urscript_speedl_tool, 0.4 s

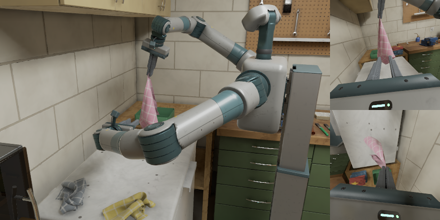R -76 244 1388, -22 91 35, -88 -34 32, 2. L -145 431 1171, 30 9 95, 95 0 -30, 28. Base. Camera 665, 0 30 95, 100 -1 0

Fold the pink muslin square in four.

speedl(in_tool([0.006, 0.019, -0.012, -0.13, 0.19, -0.52]), a=5) # right
rq_move(255) # right
speedl(in_tool([0.002, 0.003, 0.028, -0.03, 0.03, 0.00]), a=5) # left
rq_move(193) # left
set_base([0.000, 0.000, 0.000])
